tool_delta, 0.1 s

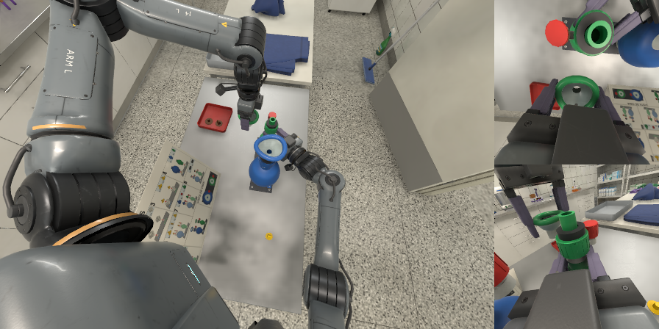R 91 584 381, -60 14 79, 79 0 61, 38. L 4 543 412, 0 100 0, -26 -1 -96, 70. Base. Head 49 67. Camera 1507, 0 92 39, 100 0 0

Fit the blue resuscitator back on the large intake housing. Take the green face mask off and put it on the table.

R500500500500500500462 L483495557500500495490 B500500500 E499500
